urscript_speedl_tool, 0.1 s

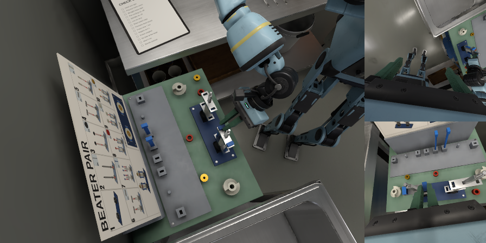R 125 674 231, -57 78 -27, -43 0 90, 11. L 483 374 103, 0 100 0, -94 0 34, 110. Base. Camera 1629, -1 94 34, 100 1 0

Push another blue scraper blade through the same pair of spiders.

speedl(in_tool([-0.018, 0.001, 0.025, 0.00, 0.00, 0.00]), a=5) # right
rq_move(255) # right
speedl(in_tool([0.000, 0.000, 0.000, 0.00, 0.00, 0.00]), a=5) # left
rq_move(0) # left
set_base([0.000, 0.000, 0.00])
